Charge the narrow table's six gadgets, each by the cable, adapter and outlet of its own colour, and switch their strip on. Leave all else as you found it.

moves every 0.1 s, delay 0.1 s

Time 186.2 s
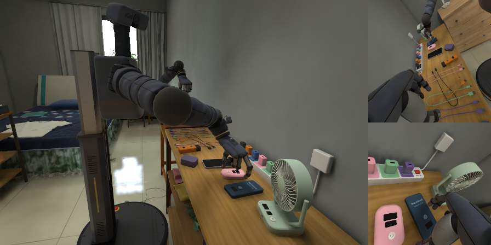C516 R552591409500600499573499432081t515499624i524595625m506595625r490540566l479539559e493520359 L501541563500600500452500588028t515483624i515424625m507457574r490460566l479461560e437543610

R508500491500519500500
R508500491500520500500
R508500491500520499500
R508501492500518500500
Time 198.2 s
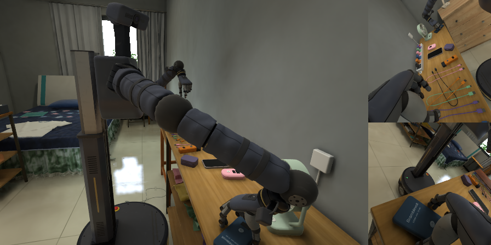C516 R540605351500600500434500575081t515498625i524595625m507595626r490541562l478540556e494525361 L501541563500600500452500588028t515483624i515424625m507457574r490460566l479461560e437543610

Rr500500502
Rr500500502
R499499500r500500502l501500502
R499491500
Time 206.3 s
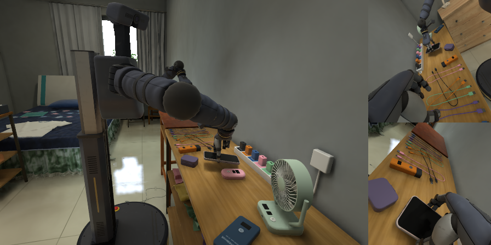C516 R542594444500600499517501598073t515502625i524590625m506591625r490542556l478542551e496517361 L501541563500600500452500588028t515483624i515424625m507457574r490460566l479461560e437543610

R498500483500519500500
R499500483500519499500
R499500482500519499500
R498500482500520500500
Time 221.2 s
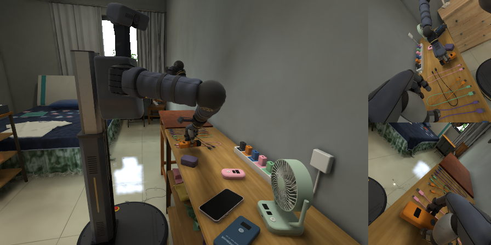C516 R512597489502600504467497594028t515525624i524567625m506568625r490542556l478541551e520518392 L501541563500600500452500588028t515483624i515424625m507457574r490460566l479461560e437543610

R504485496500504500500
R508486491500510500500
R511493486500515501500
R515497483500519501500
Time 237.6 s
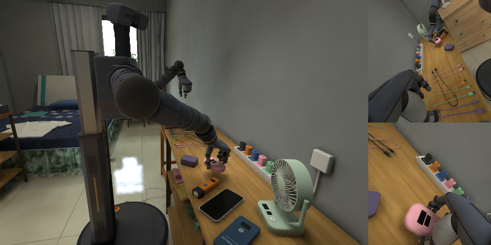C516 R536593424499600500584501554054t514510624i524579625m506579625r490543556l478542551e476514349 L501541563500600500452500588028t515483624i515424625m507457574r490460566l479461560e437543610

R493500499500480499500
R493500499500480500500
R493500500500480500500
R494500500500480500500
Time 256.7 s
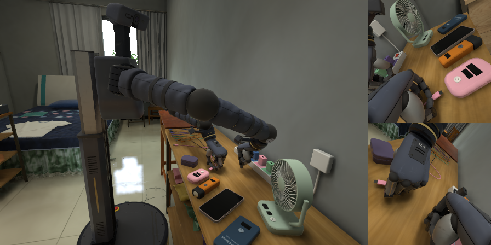C516 R569602437500600500480500598000t521544581i517547624m506544575r490540566l478539560e513523381 L537607437493599492435502576000t518464606i519450608m507455563r490458556l478458551e489559532

Rl502496501
Rl502495501
hold
hold
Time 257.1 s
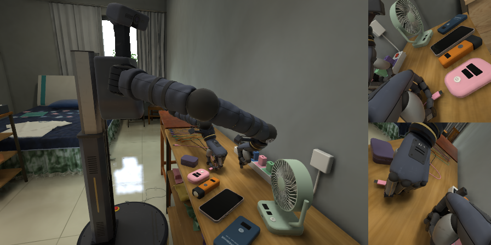C516 R569602437500600500480500598000t521544581i517547624m506544575r490540566l479535561e513523381 L537607437493599492435502576000t518464606i519450608m507455563r490458556l478458551e489559532

hold
hold
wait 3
Re500504500
Re498510499
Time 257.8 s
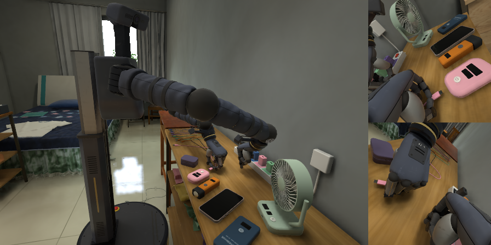C516 R569602437500600500480500598000t521544581i517547624m506544575r490540566l479534561e513523381 L537607437493599492435502576000t518464606i519450608m507455563r490458556l478458551e489559532

Re494517497
Re494520498
Re494520499
Re494519500
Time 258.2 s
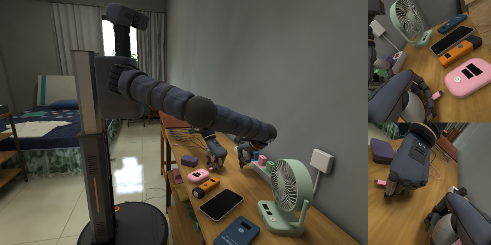C516 R569602437500600500480500598000t521544581i517547624m506544575r490540566l479534561e511531380 L537607437493599492435502576000t518464606i519450608m507455563r490458556l478458551e489559531

Re494519501
Re495519503
Re495520504
Re495520505
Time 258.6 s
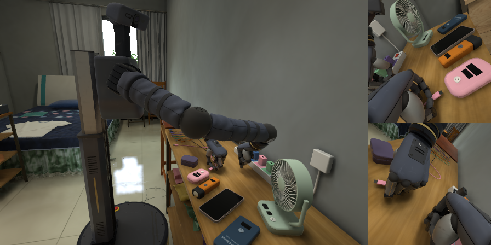C516 R569602437500600500480500598000t521544581i517547624m506544575r490540566l479534561e509537380 L537607437493599492435502576000t518464606i519450608m507455563r490458556l478458551e489559531

Re495520506
Re495520508
Re495520509
Re496519511
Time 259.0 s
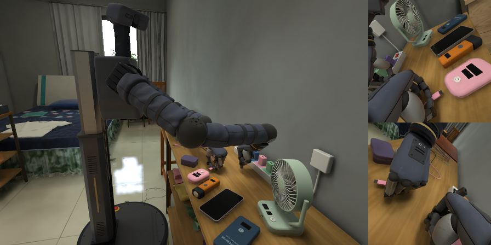C516 R569602437500600500480500598000t521544581i517547624m506544575r490540566l479534561e506546383 L537607437493599492435502576000t518464606i519450608m507455563r490458556l478458551e489559531

Re496519512
Re496519514
Re497519515
Re497517516
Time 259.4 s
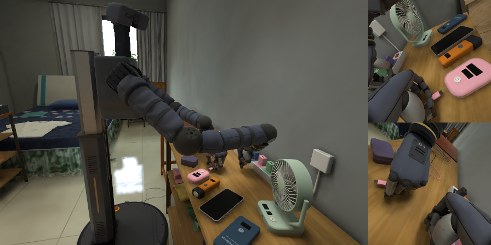C516 R569602437500600501480499598000t521544581i517547624m506544575r490540566l479534561e504556389 L537607437493599492435502576000t518464606i519450608m507455563r490458556l478458551e489559531

hold
hold
hold
R491485497501505499500
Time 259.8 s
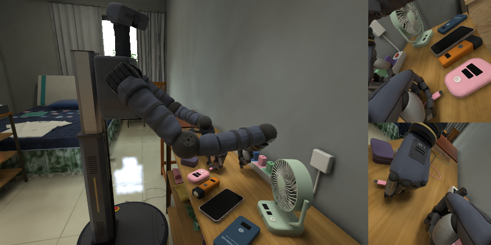C516 R569602437500600500480500598000t521544581i517547624m506544575r490540566l479534561e503558392 L537607437493599492435502576000t518464606i519450608m507455563r490458556l478458551e489559531

R482469495503511497500
R474459492504516496500
R469456491505517495500e463504464
R465457491506517496500
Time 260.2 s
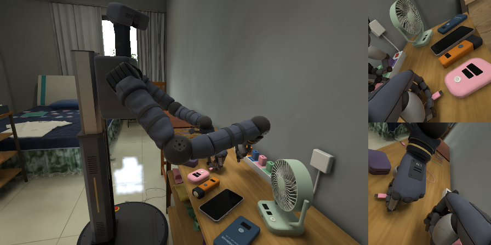C516 R561589434505600504497496600000t521544581i517547624m506544575r490540566l479534561e490560378 L537607437493599492435502576000t518464606i519450608m507455563r490458556l478458551e489559531

R462463490507518496500
R456474488507518497500
R450487487508517497500e436508477
R449504487508517497500e426530502
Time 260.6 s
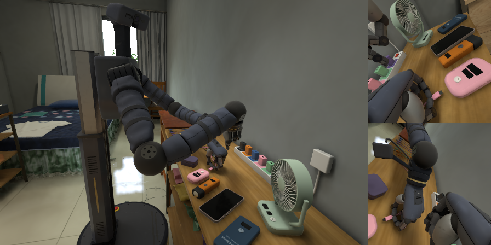C516 R547576430512599510520487597000t521544581i517547624m506544575r490540566l479534561e475559366 L537608437493599492435502576000t518464606i519450608m507455563r490458556l478458551e489559531

R452520487508517498500e418537518
R456531487508518498500e414529526
R460537488507517498500e415520532
R467538490507515499500
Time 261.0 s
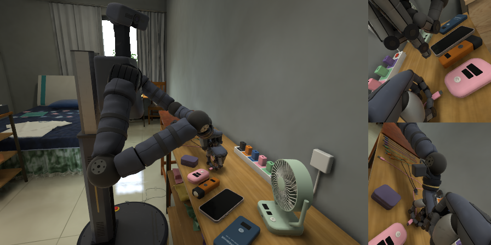C516 R527582425520596518543475587000t521544581i517547624m506544575r490540566l479534561e441571370 L537607437493599492435502576000t518464606i519450608m507455563r490458556l478458551e489559532

R475537492506512499500
R486532496503507500500
R495525499
R500517500
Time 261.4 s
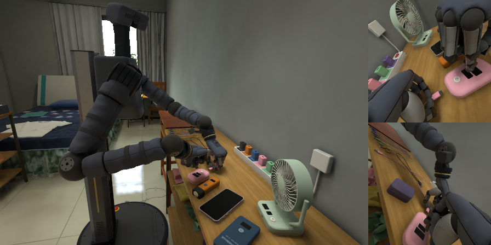C516 R516597421526594522557467575000t521544581i517547624m506544575r490540566l479534561e416574383 L537607437493599492435502576000t518464606i519450608m507455563r490458556l478458551e489559531

R500512500
R500511500
R499516500
R500521500
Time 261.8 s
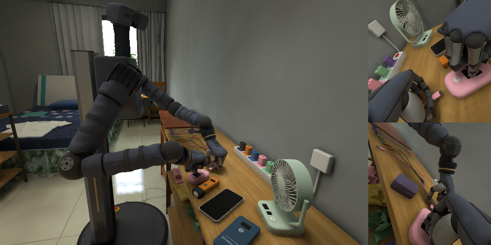C516 R516601421527594522556466575000t521544581i517547624m506544575r490540566l479534561e415575384 L537607437493599492435502576000t518464606i519450608m507455563r490458556l478458551e489559531

R500527500
R501529500
R501531501
R504502499500500501500 L504503499
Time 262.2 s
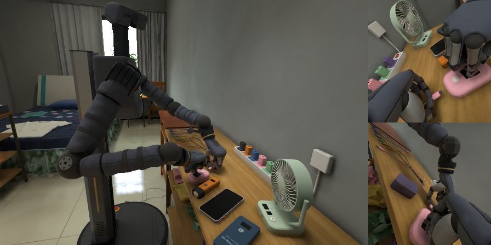C516 R516601421529593523556464575000t521544581i517547624m506544575r490540566l479534561e414575384 L536607437494599491435502576000t518464606i519450608m507455563r490458556l478458551e489559531

hold
hold
hold
hold
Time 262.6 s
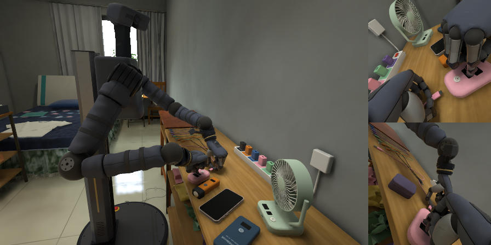C516 R517601421528593524556464575000t521544581i518546624m506544575r490540566l479534561e415575384 L538608437493599492435502576000t518464606i519450608m507455563r490458556l478458551e489559531

R500503500
L501501499
R500505500
R500508500
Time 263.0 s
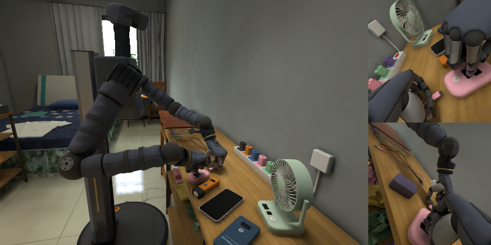C516 R517601421528593524556464575000t521544581i517547624m506544575r490540566l479534561e414575384 L537608437493599492435502576000t518464606i519450608m507455563r490458556l478458551e489559531

R501512501
R501515501
R501517501 L502501500
R501519501
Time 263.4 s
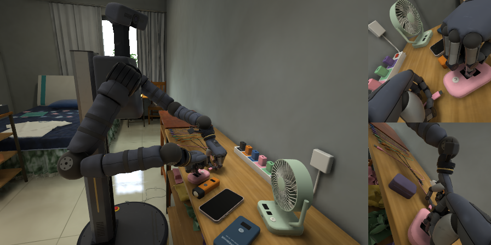C516 R517601421530592524556463574000t521544581i517546624m506544575r490540566l479534561e414575384 L537607437493599492435502576000t518464606i519450608m507455563r490458556l478458551e489559531

hold
hold
L503503500
Le503495501
L503504499e505492501
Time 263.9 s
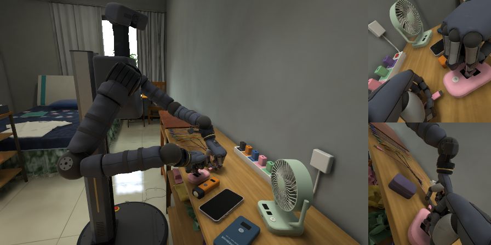C516 R517601421530592525555462574000t521544581i518546624m506544575r490540566l479534561e414575385 L537608437493599492435502576000t518464606i519450608m507455563r490458556l478458551e489559531

R501520501 Le505492501
L502503498
L500502497e504495501
L500502497e505493501
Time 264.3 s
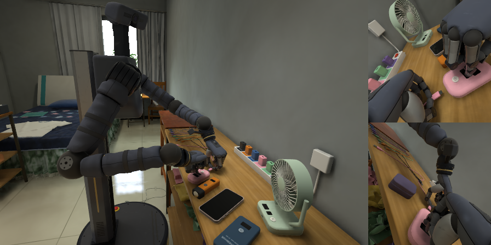C516 R517601421530592525555462574000t521544581i518546624m506544575r490540566l479534561e414575385 L537608437493599492435502576000t518464606i519450608m507455563r490458556l478458551e491556532

L501501498e505493501
hold
hold
hold
